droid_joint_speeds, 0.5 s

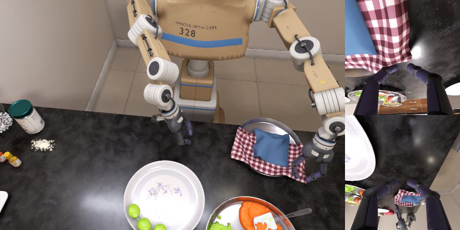R joints 105 -11 -128 27 -49 57 -21, 553 -16 90, 4 44 -90, -99 11 1, 21, tips 0 -19 146, 0 18 147. L joints 96 19 -124 19 -56 34 3, 634 398 29, 38 -9 -92, 22 98 0, 20, tips 0 19 146, 0 -18 146. Torso joints 486. Camera 1024 -19 867, -58 -7 -81, -11 99 0

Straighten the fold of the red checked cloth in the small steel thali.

[0.00, 0.00, 0.00, 0.00, 0.00, 0.00, 0.00, 0.84, 0.000, 0.000, 0.000, 0.000, 0.000, 0.000, -0.05, 0.00, 0.02, 0.00, 0.04, -0.03, 0.00, 0.84, 0.000, 0.000, 0.000, 0.000, 0.000, 0.000, 0.000]
